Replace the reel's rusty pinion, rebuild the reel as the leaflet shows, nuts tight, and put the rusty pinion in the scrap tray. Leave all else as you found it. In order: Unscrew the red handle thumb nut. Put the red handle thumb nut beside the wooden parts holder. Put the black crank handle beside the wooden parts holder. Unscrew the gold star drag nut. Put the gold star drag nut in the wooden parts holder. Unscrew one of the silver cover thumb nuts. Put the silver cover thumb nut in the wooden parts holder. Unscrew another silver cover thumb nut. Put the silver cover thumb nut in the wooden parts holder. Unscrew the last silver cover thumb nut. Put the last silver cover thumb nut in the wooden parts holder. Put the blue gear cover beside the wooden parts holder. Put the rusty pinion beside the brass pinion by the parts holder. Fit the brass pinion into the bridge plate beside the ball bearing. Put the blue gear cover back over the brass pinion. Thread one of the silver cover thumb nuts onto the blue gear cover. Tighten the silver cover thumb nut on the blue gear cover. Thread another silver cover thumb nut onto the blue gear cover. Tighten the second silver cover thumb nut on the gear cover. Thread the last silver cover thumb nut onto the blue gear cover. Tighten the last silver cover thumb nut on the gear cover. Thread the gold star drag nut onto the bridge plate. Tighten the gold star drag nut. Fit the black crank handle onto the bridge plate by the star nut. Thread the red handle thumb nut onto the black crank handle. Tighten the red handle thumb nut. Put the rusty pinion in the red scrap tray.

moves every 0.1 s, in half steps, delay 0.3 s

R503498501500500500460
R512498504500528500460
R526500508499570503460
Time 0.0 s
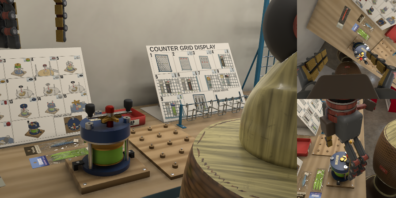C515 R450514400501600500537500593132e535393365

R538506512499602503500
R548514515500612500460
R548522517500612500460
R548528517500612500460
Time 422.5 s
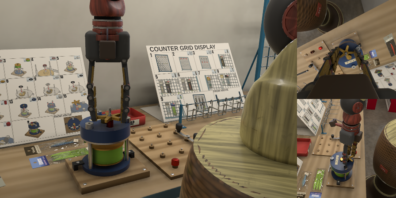C515 R483552412500600500401500489052e535399374

R503498501498586501500
R503498503498608501500
R503498501500608500500
R504498501500610500500
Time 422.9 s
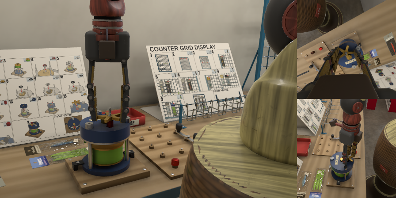C515 R483552412500600500400500499052e535399374

R504498501500610500500
R504498501500610500500
R504498501499610503500
R504498501501610502500
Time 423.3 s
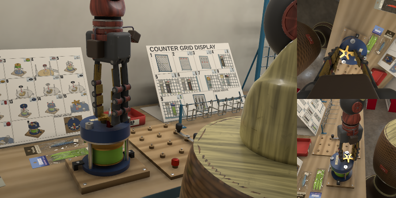C515 R483552412500600500427500568052e535400374

R506498500500610500500
R506498500498610501500
R506498498498610501500
R504498499498608501500
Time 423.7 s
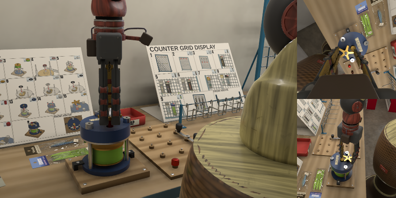C515 R484552412500600500496500600052e535399374

R504498499498608501500
R504498499498610501500
R504498499498610501500
R503498497499610503500
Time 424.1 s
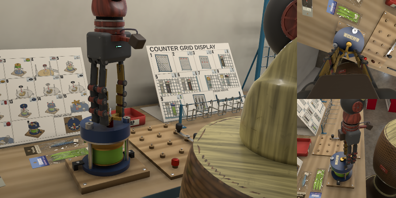C515 R484552412500600500567500574052e535399374

R503498497499610503500
R503498497499610503500
R501498497499610503500
R501498497499610503500
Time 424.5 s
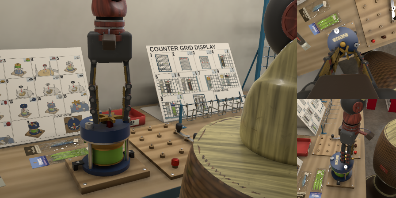C515 R484552412501600500600499506052e535399374

R501498497501608502500
R501498497501608502500
R502498499501602502500
R502498499501568502500
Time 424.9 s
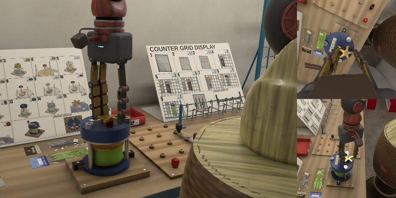C515 R484552412501600500575499434052e535399374

R502498499501530502500
hold
hold
hold
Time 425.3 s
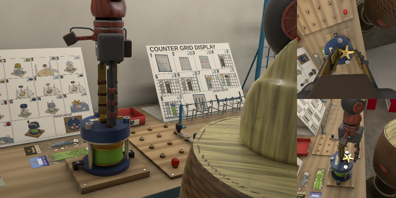C515 R484552412500600500522500402053e535399374

R501496497500506500515
hold
hold
hold
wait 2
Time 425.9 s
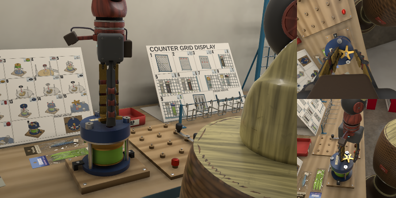C515 R484552412500600500519500402054e535399374

R503498501
hold
hold
hold
R502478499
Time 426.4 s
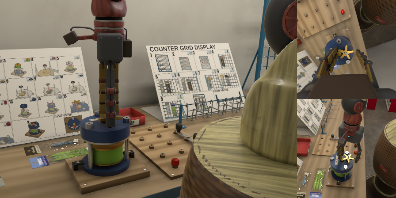C515 R484552411500600500517500401068e535399373

R502458499500498500460
R505440502500490500460
R513442506500478500460
R531456527500458500500
R551480548499442498500
